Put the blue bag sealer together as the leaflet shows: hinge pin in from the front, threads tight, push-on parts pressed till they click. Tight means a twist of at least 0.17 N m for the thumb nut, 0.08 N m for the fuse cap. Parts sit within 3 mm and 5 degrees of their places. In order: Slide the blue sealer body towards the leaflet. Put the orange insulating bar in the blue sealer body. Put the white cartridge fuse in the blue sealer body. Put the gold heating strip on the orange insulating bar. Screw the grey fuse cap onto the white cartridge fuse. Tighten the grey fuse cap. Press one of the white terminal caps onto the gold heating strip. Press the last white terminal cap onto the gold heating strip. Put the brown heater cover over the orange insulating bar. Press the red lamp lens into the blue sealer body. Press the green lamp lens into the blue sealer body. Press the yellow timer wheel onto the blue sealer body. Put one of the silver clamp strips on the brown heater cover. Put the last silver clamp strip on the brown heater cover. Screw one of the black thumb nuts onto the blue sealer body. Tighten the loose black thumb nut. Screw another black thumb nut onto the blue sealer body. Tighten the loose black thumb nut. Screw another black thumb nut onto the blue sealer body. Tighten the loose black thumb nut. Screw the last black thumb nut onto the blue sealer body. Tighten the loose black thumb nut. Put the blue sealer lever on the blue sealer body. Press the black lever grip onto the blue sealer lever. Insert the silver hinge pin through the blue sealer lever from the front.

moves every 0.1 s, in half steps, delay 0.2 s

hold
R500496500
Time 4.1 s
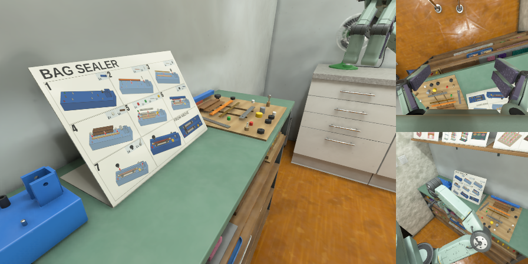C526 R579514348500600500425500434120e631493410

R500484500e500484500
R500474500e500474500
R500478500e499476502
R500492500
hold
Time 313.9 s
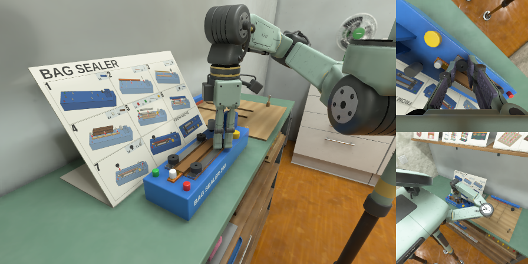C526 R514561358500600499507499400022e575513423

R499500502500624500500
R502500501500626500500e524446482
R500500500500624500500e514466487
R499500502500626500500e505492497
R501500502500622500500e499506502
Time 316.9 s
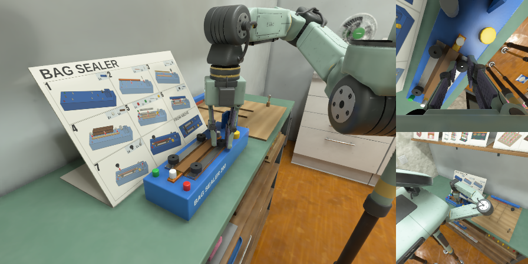C526 R514561358501600500600499500022e580499419

R499500498500544500500
hold
hold
hold
R496500499498530501500
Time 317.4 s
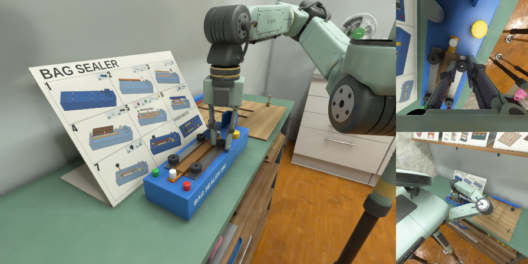C526 R514561358501600501597499475022e581496418

R496500499498554501500
R496500499499542502500
R496500499500518500510
R496500499500506500509
hold
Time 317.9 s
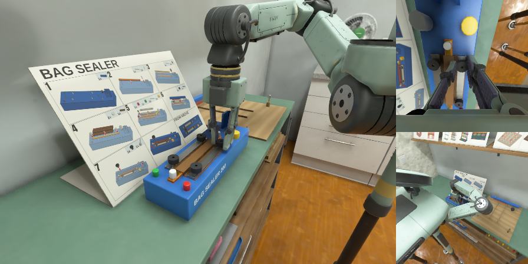C526 R514561358501600500588499453022e583492416

hold
R500502500500494500500
R500502500500460500500e492528514
R501502498500426500500
R501502498498408499500
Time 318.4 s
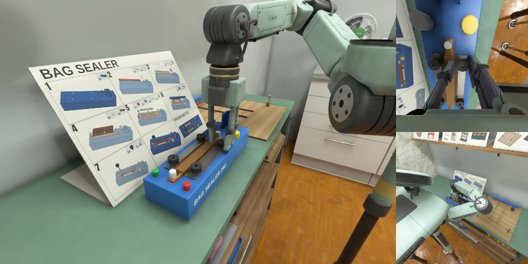C526 R513561358501600500592500461031e582493417

R501502498500402500500
R501502498500402500500e478556519
R501502498500412500469
R501502498500444500500
R501502498
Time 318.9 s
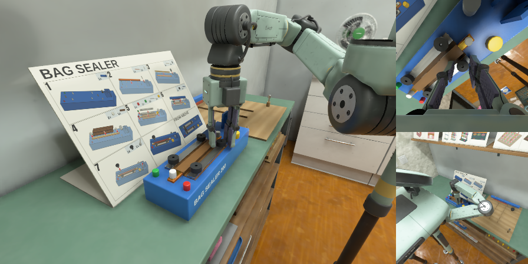C526 R514561358500600500591500542031e577507422

R501502498501496498500
hold
R500500500
hold
hold
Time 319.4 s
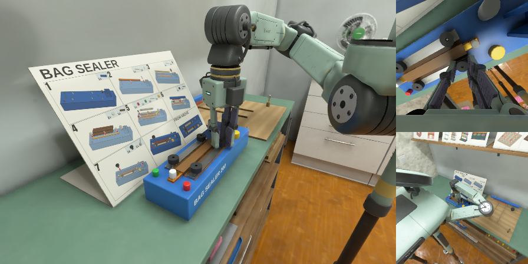C526 R514561358500600501586499552022e576508422

R500500500500506500500
R498500499500532500500
R498500499500560500500
R499500498500576500500e511462489
R499500498500574500500
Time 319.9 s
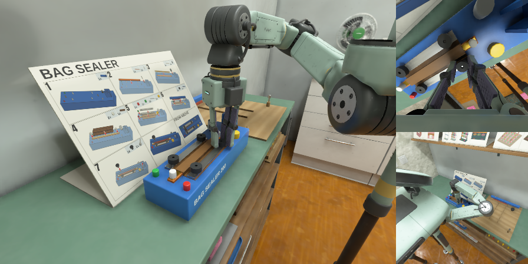C526 R514561358500600501594499534022e578505421

R499500498498550499500
hold
hold
hold
R499500498500534500500
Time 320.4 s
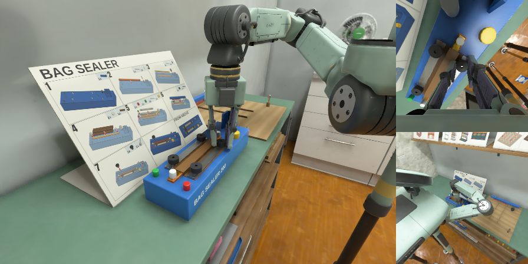C526 R514561358501600500600499501023e579500419

R498500499500558500500
R498502501500546500500
hold
hold
hold
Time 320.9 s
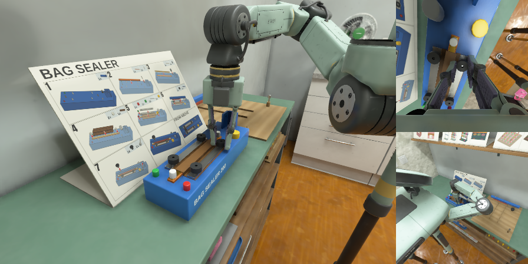C526 R514561358501600500597499474022e581495418

R500500500500502500510
R500500500500502500509
hold
hold
R500494500
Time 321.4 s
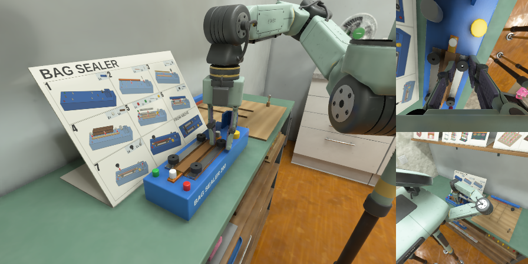C526 R514561358501600500596499473031e581495417

R500478500e500500500
R501454511500492500500
R502434532500478500500
R505438564500458500500
R508464598500436500500
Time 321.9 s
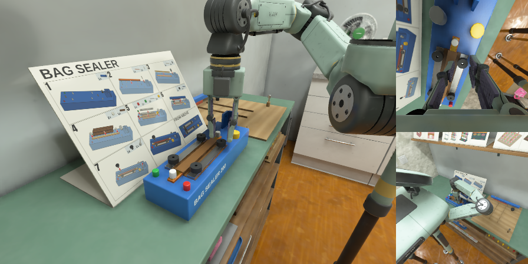C526 R514552361500600500598500479031e584495417

R511490617500424500500e561558511
R513500626500416500500e569530496
R515500627502416499500e566504487
R512500628502416499500e556496484
R509502625502416501500e541502488
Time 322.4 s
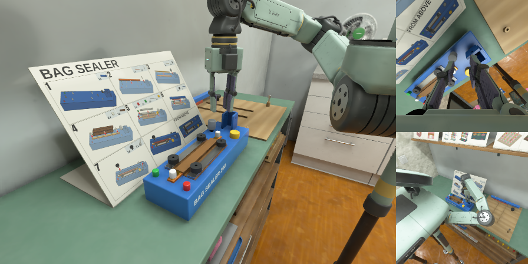C526 R516547390500600499590500545031e600505419

R506504626502414501500e530496490
R502506621504416501500e513504497
R493508623504416499500e496498501
R486512619504416499500e481504507
R482514617504414499500
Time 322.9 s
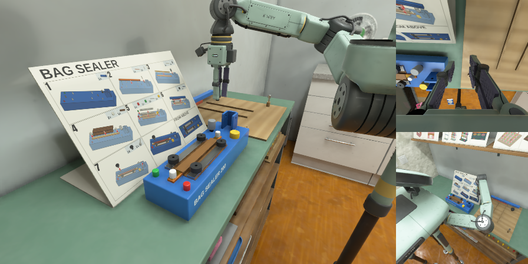C526 R517548421500600500535500594031e605506417

R479516613504416501500e465510513
R477518614504416501500e462502510
R475516611506416502500e455508512
R473516611506414502500
R471516610506418502500
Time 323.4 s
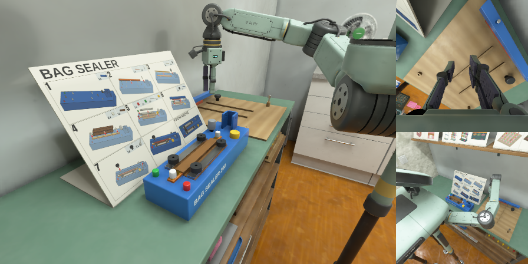C526 R511552451499600501460499592031e595509421

R468516614504418501500
R461524597504436501500
R449536571504466501500
R453544541504488501500
R474542520
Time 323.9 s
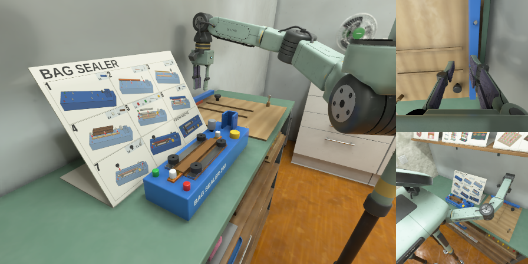C526 R501557476497600500416497554031e575514423

R494530507
R499516502
hold
hold
hold
